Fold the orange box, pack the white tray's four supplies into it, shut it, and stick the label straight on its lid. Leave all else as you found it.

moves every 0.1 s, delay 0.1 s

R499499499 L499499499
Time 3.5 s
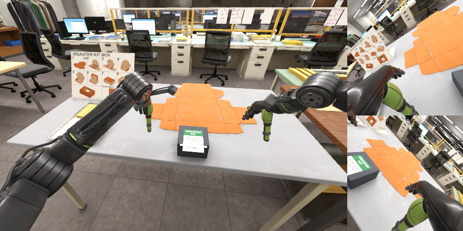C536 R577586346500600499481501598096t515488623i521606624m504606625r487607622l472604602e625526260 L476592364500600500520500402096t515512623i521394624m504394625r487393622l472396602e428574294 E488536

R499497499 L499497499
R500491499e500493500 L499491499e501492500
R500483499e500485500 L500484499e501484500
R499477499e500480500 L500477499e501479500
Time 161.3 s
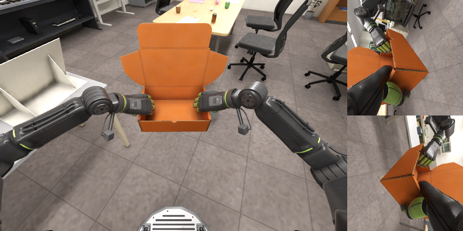C550 R535613350502583556400501503003t514541623i516559624m504560623r488561621l472561609e608593273 L472614347495583556400499492004t514463623i519445625m504444624r488442621l473437609e390581278 E500550

B523497503
B526496504
B529495504
B533495504
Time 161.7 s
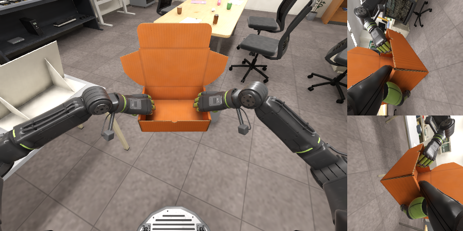C550 R536613350502583556400501503003t514541623i516559624m504560623r488561621l472561609e608593274 L472614347495583556400499492004t514463623i519445625m504444624r488442621l473437609e390581278 E500550

B537495504
B540495505
B543494506
B546493506
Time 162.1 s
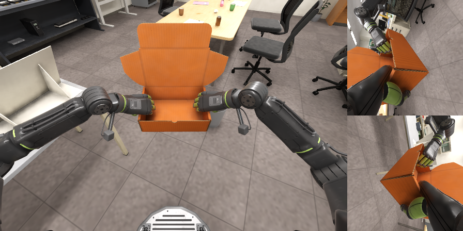C550 R535613350502583556400501503003t514541623i517559624m504560623r488561621l472561609e608593274 L472614347495583556400499492004t514463623i519445625m504444624r488442621l473437609e390581279 E500550

B548493506
B550493506
B553492507
B556492507
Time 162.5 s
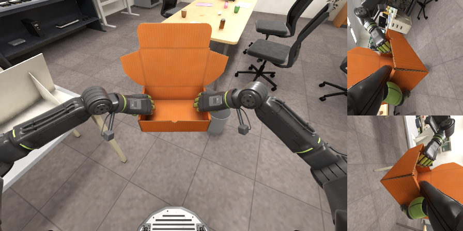C550 R535613350502583556400501503003t514541623i517559624m504560623r488561621l472561609e607593270 L472614347495583556400499492004t514463623i519445625m504444624r488442621l473437609e390581276 E500550

B558492508
Ri503479491m500494497r500498500l499499500 B559492508
B560491508
Lt504466482i500523488 B561491507
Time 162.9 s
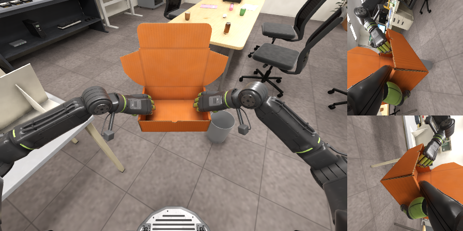C550 R535613350502583556400501503003t514541623i516559624m503560623r487561621l471560609e608593273 L472614347495583556400499492004t514463623i519445625m504444624r488442621l473437609e390581278 E500550

Ri504478490r500496499l500500501 B563491508
B564491508
Rt507535480i503479491l500501500 B564491508
Ri501480492 B564491508
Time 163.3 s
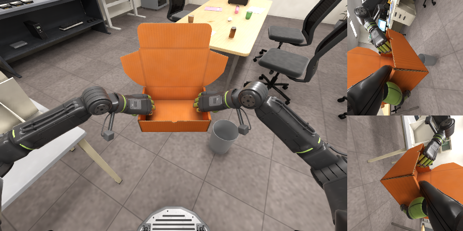C550 R535613350502583556400501503003t515541623i520559624m503560623r487561621l471561610e607593270 L472614347495583556400499492004t515463623i521445625m504444624r488442621l473437609e389581275 E500550

Ri497484494l501500500 B564491509
Rt500536479i494488495m501495498 B564491509
Rt501534480i497483492l501499500 B563491508
B562491508
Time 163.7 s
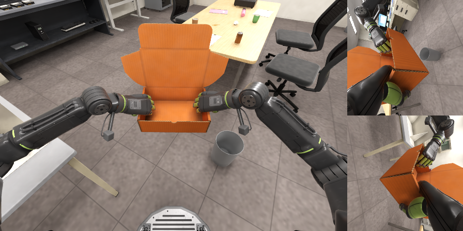C550 R535613350502583556400500503004t518542623i522560625m504561623r487561621l472561610e608593273 L472614347495583556400499492004t515463623i521446625m504444624r488442621l473437609e390581278 E500550

B561492508
Ri498481492m500493497r501495499 B560492508
B559492507
B557491507
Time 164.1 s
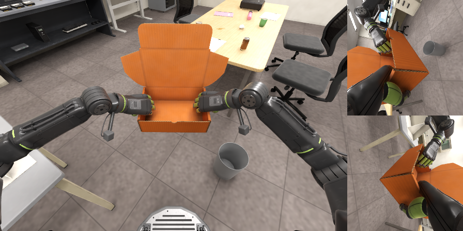C550 R535613349502583556400501503003t517542623i521560624m504561623r487561622l472561609e608593273 L472614347495583556400499492004t515463623i521446625m504444624r488442621l473437609e390581278 E500550

B555492507
Rt502534481r501494498 B553492507
B551493506
B548493506
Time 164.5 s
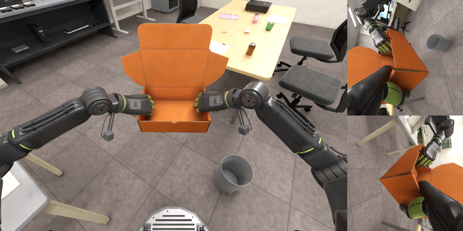C550 R535613349502583556400501502003t517542624i521560624m503561623r487561622l472561609e608593273 L472614347495583556400499492004t515463623i521446625m504444624r488442621l473437609e390581278 E500550

B545494506
B542494506
B539494505
Rt501534481m501494498 B535495504
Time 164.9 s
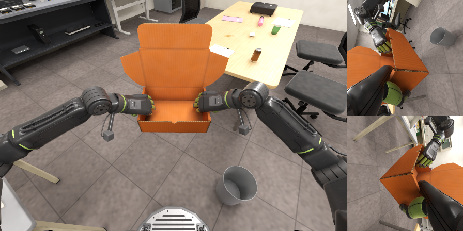C550 R535613349502583555400501502003t517542624i521560624m503561623r487561622l472561609e608593273 L472614347495583556400499492004t515463623i521446625m504444624r488442621l473437609e390581278 E500550

B532496504
B529496504
B525496504
B521497503
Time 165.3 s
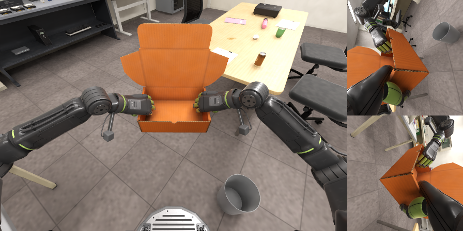C550 R535613349502583555400501503004t516542624i521560624m504561623r487561622l472561609e608593272 L472614347495583556400499492004t515463623i521446625m504444624r488442621l473437609e390581277 E500550

B517497502
B513498501
B510499501
B506499501
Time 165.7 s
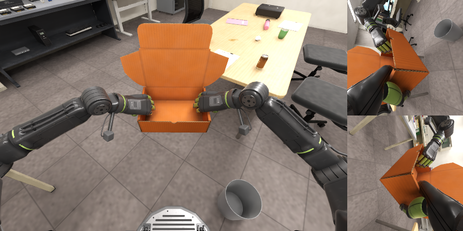C550 R535613349502583556400500503004t516542624i521560624m504561623r487561622l472561609e608593273 L472614347495583556400499492004t515463623i521446625m504444624r488442621l473437609e389581278 E500550

R499499499501500500500
Ri499480491r501493497l501500500 B503500503
R500498498 B507501506
B512502510
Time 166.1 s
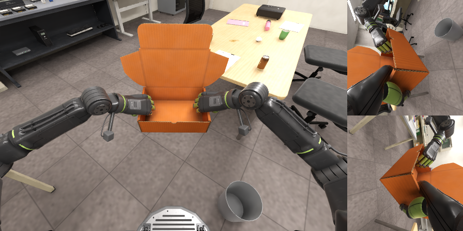C550 R535613350502583556400501502003t517542624i522560624m504561623r487560621l473561609e608593274 L472613347495582556400499492004t515463623i521446625m504444624r488442621l473437609e390581279 E500550

Rt500533481i498481492l500499499 B516502514
B521502518
B525503521
B529504525
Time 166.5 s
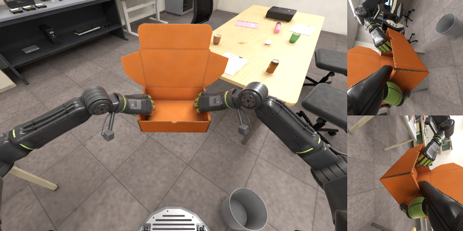C550 R535613350502583556400501503003t516542624i523560624m504561623r487560621l473561609e607593274 L472614348495583556400499492004t515463623i521446625m504444624r488442621l473437609e390581279 E500550

B533505529
B536505532
B540505534
B543506537
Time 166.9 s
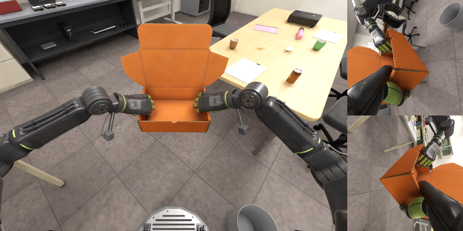C550 R535613350502583556400501503003t516542624i523560624m504561623r487560621l473561609e608593274 L472614348495583556400499492004t515463623i521446625m504444624r488442621l473437609e390581279 E500550

B547507541
B550507543
B552508545
B554509547
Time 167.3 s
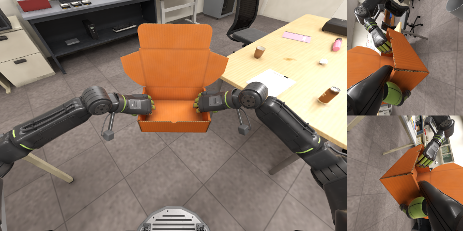C550 R535613350502583556400501503003t516542624i523560624m504561623r487560621l473561609e607593273 L472614347495583556400499492004t515463623i521446625m504444624r488442621l473437609e390581278 E500550

B556509549
Ri497481491l501500500 B558509551
B560509553
B561509553
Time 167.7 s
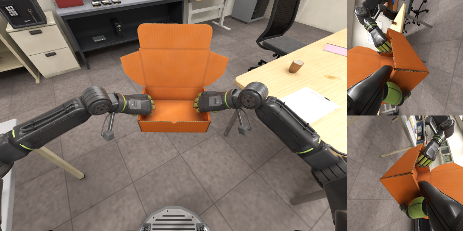C550 R535613350502583556400501502003t516542624i521560624m504561623r487560621l473561609e609593268 L472614347495583556400499492004t515463623i521446625m504444624r488442621l473437609e391581277 E500550

Ri500480491 B562510554
B563510554
B563510555
B562510555
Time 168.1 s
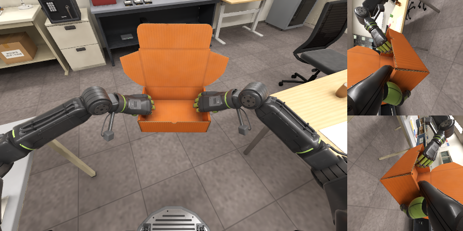C550 R535613350502583556400501502003t515542624i519560624m504561623r487560621l473561609e607593273 L472614347495583556400499492004t515463623i521446625m504444624r488442620l473437609e390581278 E500550

B562510554
B562509553
B561509553
B559509552
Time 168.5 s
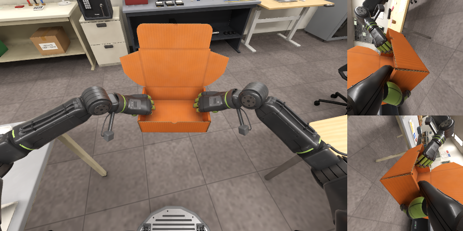C550 R535613349502583556400501502003t515542624i519560624m504561623r487560621l473561609e609593267 L472614347495583556400499492004t515463623i521446625m504444624r488442620l473437609e391581277 E500550

Rr501493497l499500500 Li499523487 B557509550
B555509548
B553508546
B551508544
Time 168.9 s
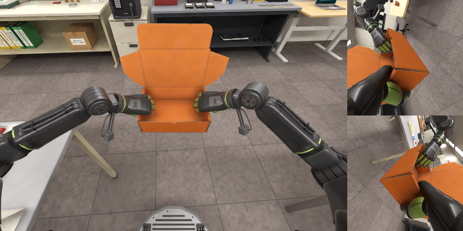C550 R535613349502583556400501502003t515542624i519560624m504561623r487560621l473561609e608593273 L472614347495583556400499492004t514463623i520446624m504444623r488442620l473437609e390581278 E500550

B548507542
B545506539
B542506536
B538505533
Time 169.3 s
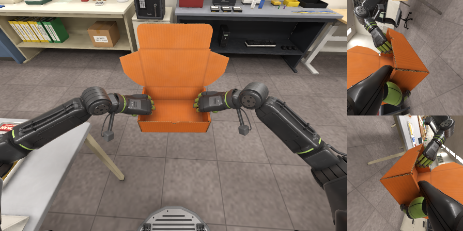C550 R535613349502583556400501502003t515542624i519560624m504561623r487560621l472561609e608593273 L472614347495583556400499492004t514463623i520446624m504444623r488442620l473437609e390581277 E500550

B534505530
B531504527
B527503523
B523503519
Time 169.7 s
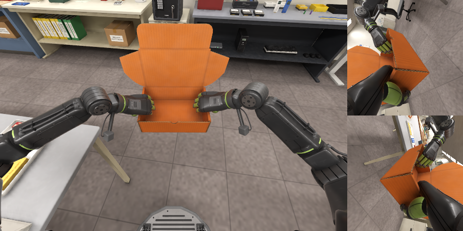C550 R535613349502583556400501502003t515542624i519560624m504561623r487560621l472561609e608593270 L472614347495583556400499492004t514463623i520446624m504444623r488442620l473437609e390581277 E500550

B518503516
B514502512
B509501508
B505500504
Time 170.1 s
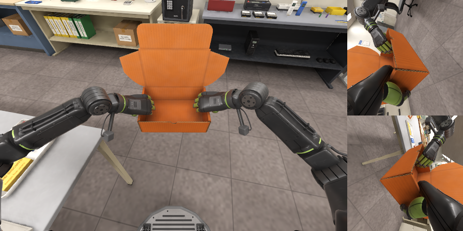C550 R535613349502583556400501502003t515542624i519560624m504561623r487560621l472561609e608593272 L472614347495583556400499492004t514463623i520446624m504444623r488442620l473437609e390581277 E500550

B503499503
B507497505
B515495509
B524493514
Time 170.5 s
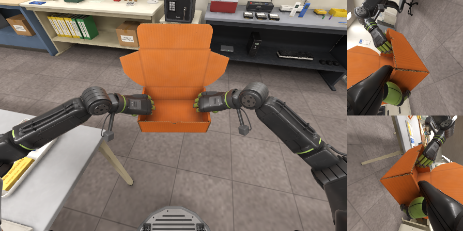C550 R536613350502583556400501502003t515542624i519560624m504561623r487560621l472561609e608594275 L472613348495582556400499492004t514463623i520446624m504444623r488442620l473437609e390581280 E500550

B532490518
B540488523
B545486526
B550485529
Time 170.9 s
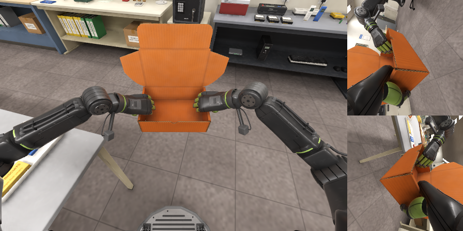C550 R535613350502583556400501502003t515542624i519560624m504561623r487560621l472561609e608593274 L472614348495583556400499492004t514463623i520446624m504444623r488442620l473437609e390581279 E500550

B553484532
B556483534
B558482534
B559482534
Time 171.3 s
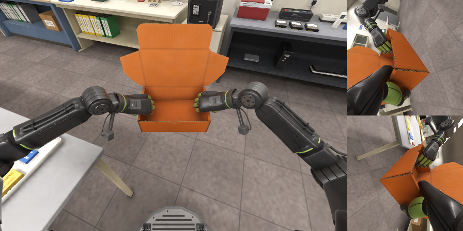C550 R535613350502583556400501502003t515542624i519560624m504561623r487560621l472561609e608593274 L472614348495583556400499492004t514463623i520446624m504444623r488442620l473437609e390581279 E500550

B558483534
B555484532
B551484530
B547485528
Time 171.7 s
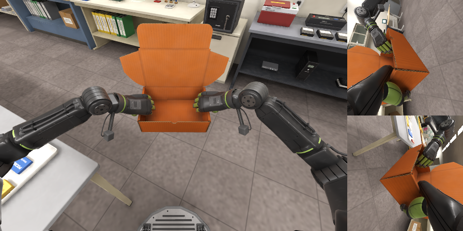C550 R535613349502583556400501502003t515542624i519560624m504561623r487560621l472561609e608593272 L472614347495583556400499492004t514463623i520446624m504444623r488442620l473437609e390581277 E500550

B542487525
B535489521
B528491516
B520494512
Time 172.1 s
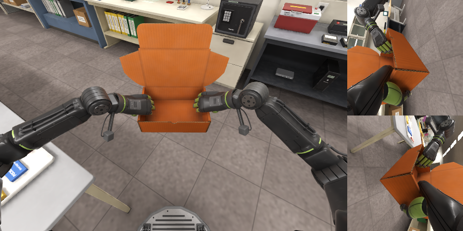C550 R535613349502583556400501502003t515542624i519560624m504561623r487560621l472561609e607593272 L472614346495583556400499492004t514463623i520446624m504444623r488442620l473437609e389581277 E500550

B512497507
B505498503
B504498505
B508496511
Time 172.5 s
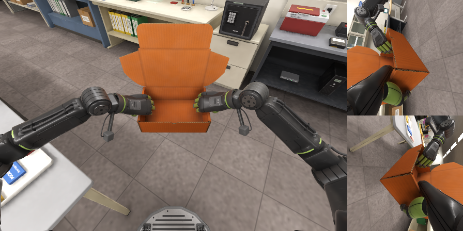C550 R535613349502583556400501502003t515542624i519560624m504561623r487560621l472561609e608593272 L472613347495583556400499492004t514463623i520446624m504444623r488442620l473437609e390581277 E500550

B515493519
B521490526
B527488533
B533486539
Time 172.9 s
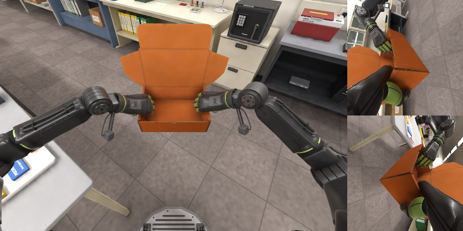C550 R535613350502583556400501502003t515542624i519560624m504561623r487560621l472561609e608593274 L472614348495583556400499492004t514463623i520446624m504444623r488442620l473437609e390581279 E500550

B538485546
B542483552
B546481557
B550480561
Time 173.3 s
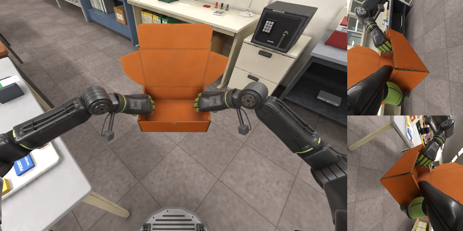C550 R535613350502583556400501502003t515542624i519560624m504561623r487560621l472561609e608593274 L472614348495583556400499492004t514463623i520446624m504444623r488442620l473437609e390581279 E500550

B554479565
B557477568
B559476571
B561476574
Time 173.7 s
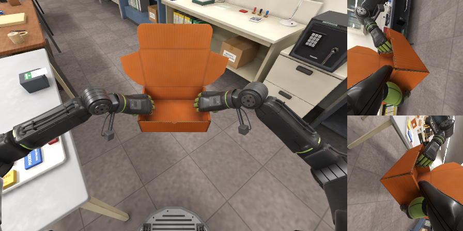C550 R535613350502583556400501502003t515542624i519560624m504561623r487560621l472561609e607593274 L472614347495583556400499492004t514463623i520446624m504444623r488442620l473437609e390581278 E500550

B562476575
Rt502532482i501479491r501493497l500499500 B563476576
B563476576
Ri498481491 B562476575
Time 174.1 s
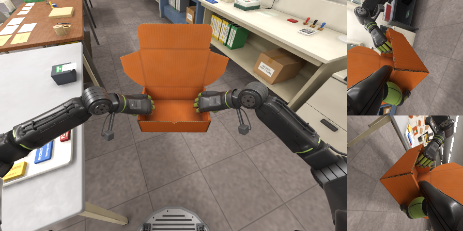C550 R535613350502583556400500503003t519541624i527558624m504560623r488559620l472561609e607593273 L472614347495583556400499492004t514463623i520446624m504444624r488442621l473437609e389581278 E500550

Rt497534481i493485494l500499500 B561477574
B559477572
Ri496482492 B556478569
Ri497480491 B553479565
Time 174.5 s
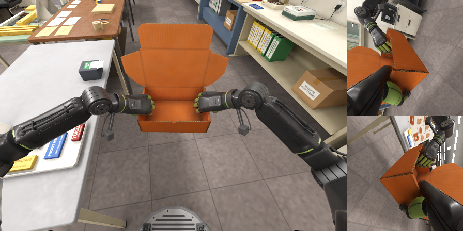C550 R535613349502583556400500502004t517541624i523559625m504560623r488560620l472560609e607593273 L472614347495583556400499492004t514463623i520446624m504444624r488442621l473437609e389581278 E500550

B550480561
B547481556
B542482551
B537484546
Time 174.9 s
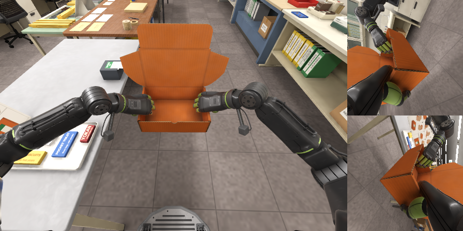C550 R535613349502583556400501502003t515541624i519559624m504560623r488560620l472560609e607593272 L472614347495583556400499492004t514463623i520446624m504444623r488442620l473437609e389581277 E500550

B532486540
B527489533
B521491526
B515493519
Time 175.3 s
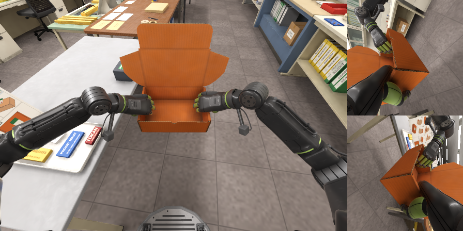C550 R535613349502583556400501502003t515541624i519559624m504560623r488560620l472560609e607593272 L472614347495583556400499492004t514463623i520446624m504444623r488442620l473437609e389581277 E500550

B509495511
B504498505
B504497505
Rt502533482i501479490r501494498 B507494512
